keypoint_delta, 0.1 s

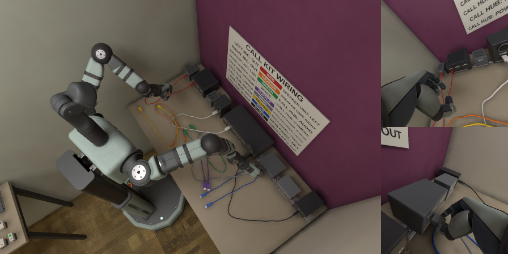R 248 1362 364, 42 85 30, 58 0 -82, 6, tips 11 27 103, 13 54 105, 5 38 53, -9 36 47. L -226 1206 758, 20 98 -7, -37 1 -93, 10, tips 14 -23 91, 15 -55 92, 6 -37 62, -9 -34 55. Base. Camera 1411, -8 91 42, 100 9 0

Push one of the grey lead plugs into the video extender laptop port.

R509499512506498497499498507t508529486i507469484m500500500r500500500 L501501501499500496502500504t500500500i500500500m500500499r500500500 B500500500
